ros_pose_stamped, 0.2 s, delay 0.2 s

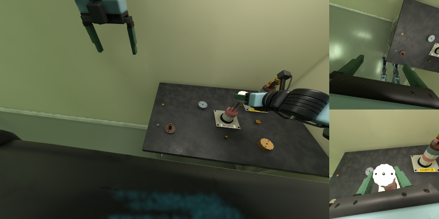R 530 -304 199, 77 16 -62, 20 -98 0, 56. L 484 217 395, 0 0 -100, 0 -100 0, 110. Base. Camera 126 10 555, 61 8 -79, 13 -99 0
right_pose: {position: {x: 0.5296, y: -0.3037, z: 0.1989}, orientation: {x: -0.895, y: -0.089, z: -0.434, w: 0.045}}
right_gripper: {position: 0.0559}
left_pose: {position: {x: 0.4845, y: 0.2173, z: 0.3948}, orientation: {x: 1.000, y: 0.001, z: 0.000, w: 0.000}}
left_gripper: {position: 0.1100}
base: {forward: 0.0000, left: 0.0000, turn_left: 0.000}

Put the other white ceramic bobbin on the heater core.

right_pose: {position: {x: 0.5292, y: -0.3037, z: 0.1458}, orientation: {x: -0.895, y: -0.089, z: -0.435, w: 0.045}}
right_gripper: {position: 0.0459}
left_pose: {position: {x: 0.4844, y: 0.2174, z: 0.3948}, orientation: {x: 1.000, y: 0.001, z: 0.000, w: 0.000}}
base: {forward: 0.0000, left: -0.0001, turn_left: 0.000}
